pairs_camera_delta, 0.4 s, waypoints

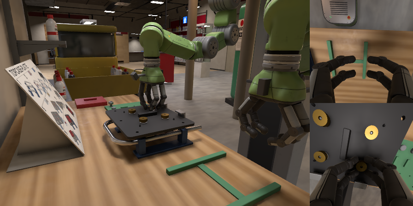R -11 12 741, 0 96 28, -69 -20 70, 12, tips 18 -14 146, 18 14 146, -18 14 146, -18 -14 146. L 239 79 414, 0 96 27, 47 24 -85, 24, tips 18 20 131, 18 -20 131, -18 -20 131, -18 20 130. Base. Camera 302, 0 -96 -28

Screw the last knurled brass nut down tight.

R: position x=+0 y=+0 z=+0 rotation rx=+0.1 ry=+2.9 rz=+0.8 grip=-10 thumb thumb_x=+0 thumb_y=+5 thumb_z=+0 index index_x=+0 index_y=-5 index_z=+0 middle middle_x=+0 middle_y=-4 middle_z=+0 ring ring_x=+0 ring_y=+5 ring_z=+0 | L: position x=+0 y=+0 z=+0 rotation rx=+0.0 ry=+0.5 rz=+0.1 grip=+1 thumb thumb_x=+0 thumb_y=+1 thumb_z=-1 index index_x=+0 index_y=+0 index_z=+0 middle middle_x=+0 middle_y=-1 middle_z=+0 ring ring_x=+0 ring_y=+1 ring_z=+0 | base forward=+0 left=+0 turn_left=+0.0
